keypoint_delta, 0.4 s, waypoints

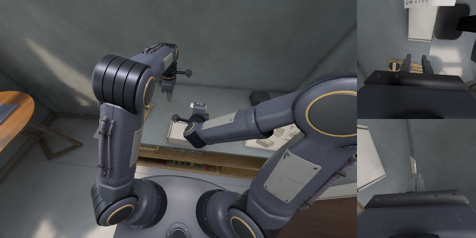R 96 483 411, 16 42 89, 7 -91 41, 0. L -42 485 486, -1 100 -4, -17 -4 -99, 28. Base. Head 7 54. Camera 812, 0 81 58, 100 0 0

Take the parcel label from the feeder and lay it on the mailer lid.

R503500501499497501499505497 L503500501499501499499501499 B490522500 E501500
